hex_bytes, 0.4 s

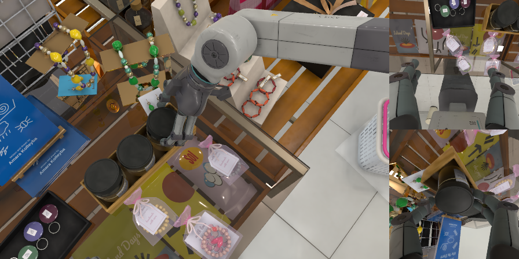R -50 654 261, -44 88 -19, 23 -9 -97, 71, tips 0 -45 146, 12 43 146, -12 44 146. L -183 501 -66, 0 100 0, 67 0 74, 126, tips 0 75 145, 12 -74 147, -12 -74 147. Camera 742, 1 94 35, 100 -1 0

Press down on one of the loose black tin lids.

7C780F7F288797E7DE8DC800800800800800800800800800800800800800800800000800800800800800800800800800
